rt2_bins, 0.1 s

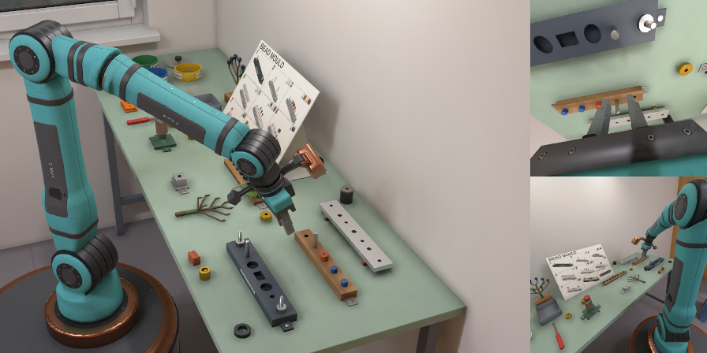R 533 -293 101, 34 7 -94, -17 99 1, 29. Camera 130 -1571 1050, 23 82 -52, 97 -26 1

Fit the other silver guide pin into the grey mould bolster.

0 139 128 126 132 108 136 189
